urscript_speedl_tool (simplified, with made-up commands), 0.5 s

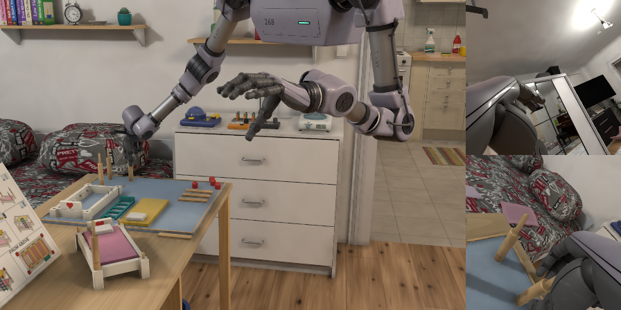R -405 591 1915, 0 100 -1, -32 1 95, 32, tips 15 24 124, 23 70 125, 5 70 125, -11 40 66, -27 37 59. L 10 202 961, -77 54 -34, 41 83 39, 96, tips 15 12 123, 26 -105 124, 5 -106 125, -16 -106 122, -40 -102 103. Base. Camera 679, 0 28 96, 100 0 0

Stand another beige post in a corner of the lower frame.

right: speedl(in_tool([0.000, 0.000, 0.000, 0.00, 0.00, 0.00]), a=5)
right: rq_move(215)
right: set_thumb([0.000, 0.018, 0.000])
right: set_index([-0.001, -0.018, 0.000])
right: set_middle([0.000, -0.019, 0.000])
right: set_ring([0.000, 0.000, 0.000])
right: set_little([0.000, 0.000, 0.000])
left: speedl(in_tool([0.000, 0.000, 0.000, 0.00, 0.00, 0.00]), a=5)
left: rq_move(0)
left: set_thumb([0.000, 0.000, 0.000])
left: set_index([0.000, 0.000, 0.000])
left: set_middle([0.000, 0.000, 0.000])
left: set_ring([0.000, 0.000, 0.000])
left: set_little([0.000, 0.000, 0.000])
set_base([0.000, 0.000, 0.000])
